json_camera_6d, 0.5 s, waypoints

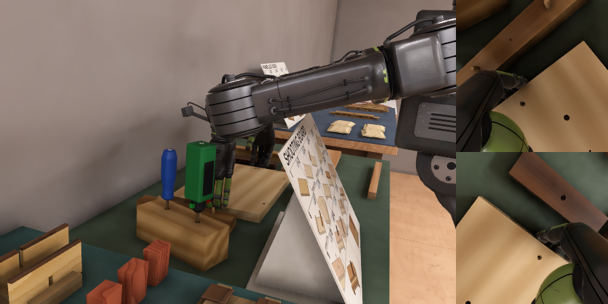R 72 19 1279, -31 81 -50, 18 57 80, 96, tips 15 -12 123, 21 114 121, 4 116 122, -13 113 119, -27 101 104. L -24 89 1038, 15 69 71, 34 -71 62, 96, tips 15 12 123, 22 -116 120, 4 -117 122, -12 -115 119, -28 -104 102. Base. Camera 408, 7 -96 -26
{"right": {"position": [0.072, 0.019, 1.279], "rotation": [-0.935, -0.157, 0.319, 0.179, 0.568, 0.804], "gripper": 0.096, "thumb": [0.015, -0.012, 0.123], "index": [0.021, 0.114, 0.121], "middle": [0.004, 0.116, 0.122], "ring": [-0.013, 0.113, 0.119], "little": [-0.027, 0.101, 0.104]}, "left": {"position": [-0.024, 0.089, 1.038], "rotation": [-0.927, -0.149, 0.344, 0.342, -0.710, 0.615], "gripper": 0.096, "thumb": [0.015, 0.012, 0.123], "index": [0.022, -0.116, 0.120], "middle": [0.004, -0.117, 0.122], "ring": [-0.012, -0.115, 0.119], "little": [-0.028, -0.104, 0.102]}, "base": [0.000, 0.000, 0.000]}

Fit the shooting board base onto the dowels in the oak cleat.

{"right": {"position": [0.051, 0.019, 1.248], "rotation": [-0.938, -0.157, 0.308, 0.106, 0.717, 0.689], "gripper": 0.096, "thumb": [0.015, -0.012, 0.123], "index": [0.022, 0.096, 0.127], "middle": [0.004, 0.095, 0.127], "ring": [-0.012, 0.100, 0.123], "little": [-0.028, 0.104, 0.103]}, "left": {"position": [-0.029, 0.043, 1.027], "rotation": [-0.925, -0.154, 0.346, 0.362, -0.631, 0.686], "gripper": 0.096, "thumb": [0.015, 0.012, 0.123], "index": [0.021, -0.094, 0.128], "middle": [0.004, -0.094, 0.127], "ring": [-0.013, -0.100, 0.124], "little": [-0.028, -0.104, 0.102]}, "base": [0.000, 0.000, 0.000]}
